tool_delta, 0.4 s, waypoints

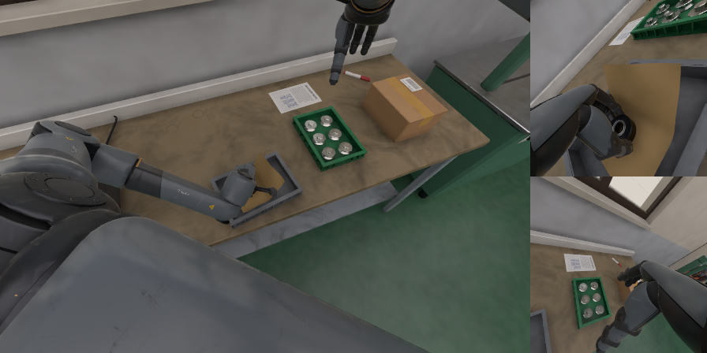R 159 280 445, 0 100 0, 41 0 91, 96, tips 17 -13 122, 29 106 123, 6 107 125, -18 107 121. L -53 699 378, 0 100 1, 4 1 -100, 41, tips 17 -15 124, 26 -71 125, 6 -72 125, -14 -66 121. Camera 1545, 0 86 51, 100 0 0

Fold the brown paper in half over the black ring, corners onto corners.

R500500500i500500500m500500500r500500500 L491504501500500500485t503481497i499514497m500506498r500500500
